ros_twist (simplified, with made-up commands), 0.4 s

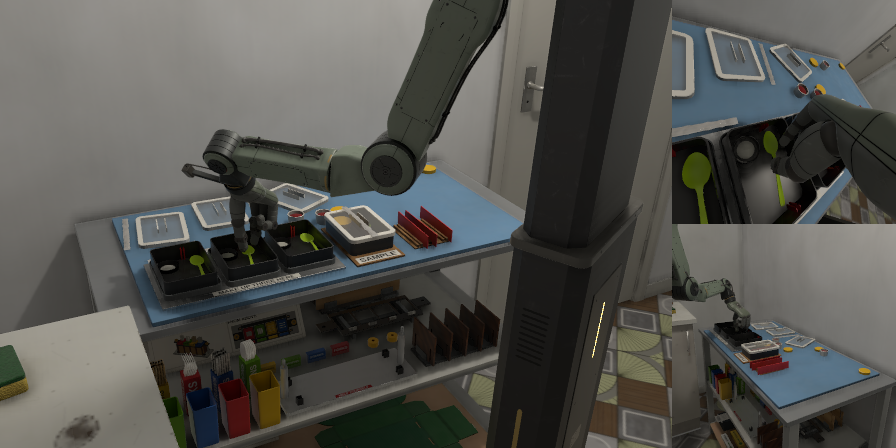R 567 56 886, -3 12 -99, 21 -97 -13, 12, tips 20 34 149, 21 78 150, 8 53 90, -13 48 79. Base. Camera -414 986 1599, 55 -70 -45, -78 -62 1

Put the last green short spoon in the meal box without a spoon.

twist: {linear: {x: 0.000, y: -0.003, z: -0.001}, angular: {x: 0.09, y: 0.04, z: 0.69}}
gripper: {position: 0.012}
thumb: {thumb_x: 0.000, thumb_y: 0.000, thumb_z: 0.000}
index: {index_x: 0.000, index_y: 0.000, index_z: 0.000}
middle: {middle_x: 0.000, middle_y: 0.000, middle_z: 0.000}
ring: {ring_x: 0.000, ring_y: 0.000, ring_z: 0.000}
cmd_vel: {linear: {x: 0.000, y: 0.000}, angular: {z: 0.000}}
